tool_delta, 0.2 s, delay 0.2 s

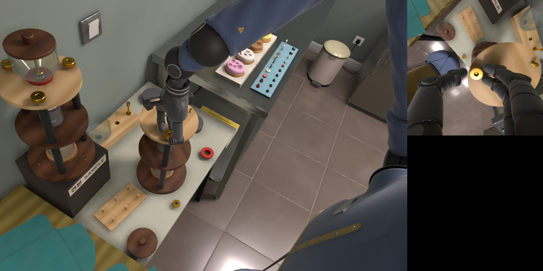R 31 719 573, 0 100 0, -34 0 94, 33, tips 0 -28 177, 15 27 178, -15 27 179. Camera 1816, 14 77 62, 98 -18 0

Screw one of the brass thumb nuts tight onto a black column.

R499501500500500464501t500500500i500500500m500500500
